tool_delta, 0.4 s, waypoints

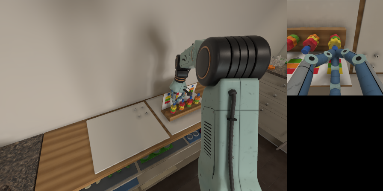R 196 498 558, 0 100 -1, -100 0 6, 0, tips 0 -7 148, 8 4 148, -7 4 148. Base. Head -27 39. Camera 662, 0 63 77, 100 0 0

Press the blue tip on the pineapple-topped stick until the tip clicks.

R499500513500500500499t500507497i492496495m509495495 B500500500
